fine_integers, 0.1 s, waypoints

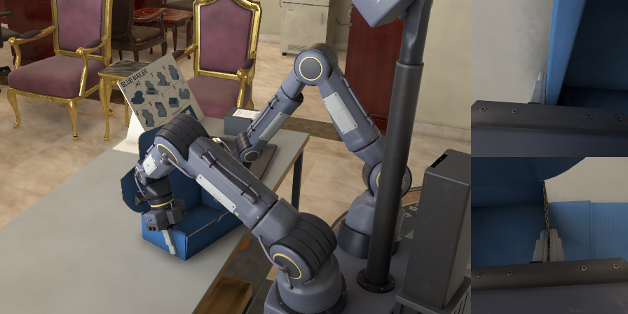R 533 -110 50, 45 1 -89, 2 -100 0, 2. L 479 140 24, -36 1 -93, -3 -100 0, 10. Base. Camera -439 1104 945, 54 -72 -44, -79 -61 2
53329,-11048,4970,-30481,-331,-7277,210,47935,13990,2369,-30831,450,5733,951,0,0,0

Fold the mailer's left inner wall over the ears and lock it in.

53321,-11189,4582,-30546,-345,-7058,0,47281,13979,471,-30538,461,6925,896,3,-3,-2
